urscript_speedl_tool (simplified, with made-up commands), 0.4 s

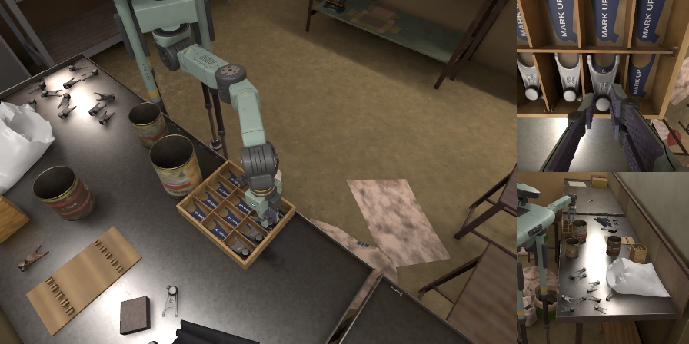R 22 778 378, 11 99 -10, 64 0 77, 20. Base. Camera 840, -1 82 57, 100 1 0

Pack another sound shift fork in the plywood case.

speedl(in_tool([0.005, 0.001, 0.042, 0.00, 0.00, 0.01]), a=5)
rq_move(223)
set_base([0.000, 0.000, 0.000])
